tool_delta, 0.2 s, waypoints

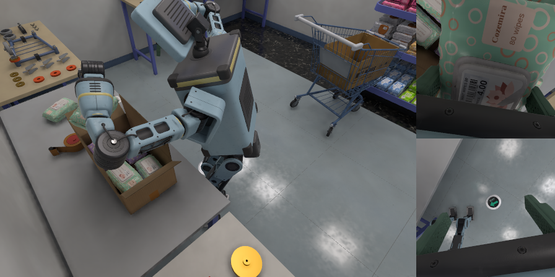R -281 704 1371, -20 98 4, 4 -3 100, 110. L -461 671 778, -30 95 7, -93 -30 21, 97. Base. Camera 1098, -1 73 68, 100 1 0

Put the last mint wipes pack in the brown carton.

R500499499 L502500499500500499496 B500500500
